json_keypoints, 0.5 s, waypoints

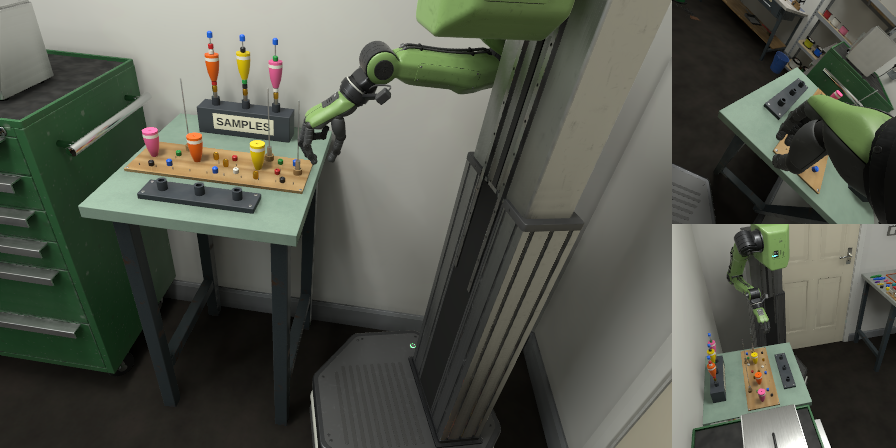R 247 -170 102, -2 0 -100, 100 -2 -2, 22, tips 15 28 124, 24 66 126, 6 65 125, -10 40 66. Base. Camera 359 677 548, -14 -80 -59, -99 13 7
{"arm": {"points": [249.2, -169.9, 222.0, 226.1, -169.9, 102.4, 268.1, -170.8, 101.6], "thumb": [15.0, 28.4, 124.2], "index": [23.7, 65.6, 125.6], "middle": [5.9, 65.3, 125.5], "ring": [-10.2, 40.0, 65.6]}, "base": [0.0, 0.0, 0.000]}

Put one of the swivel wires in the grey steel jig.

{"arm": {"points": [325.4, -228.9, 222.7, 302.9, -217.5, 103.5, 343.4, -229.4, 102.2], "thumb": [15.0, 27.9, 124.3], "index": [23.6, 65.4, 125.2], "middle": [6.0, 65.4, 125.5], "ring": [-10.2, 40.1, 65.9]}, "base": [-1.2, 0.0, 0.002]}
